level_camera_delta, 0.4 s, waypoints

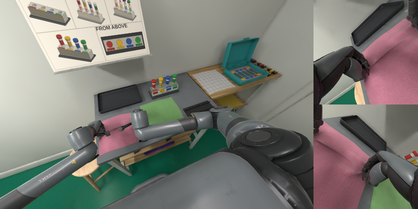R -126 598 339, 0 100 -1, -35 1 94, 0, tips 18 42 119, 24 57 122, 6 60 121, -13 41 64. L -315 597 268, -1 100 0, 35 1 -94, 0, tips 18 -41 120, 24 -56 122, 6 -55 121, -13 -40 64. Base. Head -22 51. Camera 1412, 0 78 63, 100 0 0

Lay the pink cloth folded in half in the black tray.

R503500495500500500499t501516494i499489497m500489497r500500495 L502501494t502481492i499511496m500509497r500500495 B500500500
